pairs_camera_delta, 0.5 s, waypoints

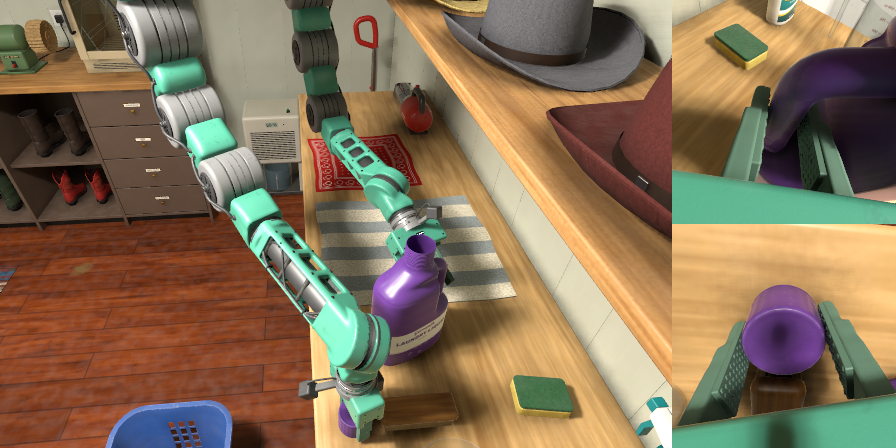R 33 355 777, 0 77 64, -42 -58 70, 57. L 213 124 837, 43 83 -37, -89 30 -35, 24. Base. Camera 1664, 0 -77 -64

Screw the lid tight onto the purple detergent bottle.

R: position x=-6 y=-10 z=-7 grip=-10 | L: position x=+0 y=+0 z=+0 grip=-10 | base forward=+0 left=+0 turn_left=+0.0
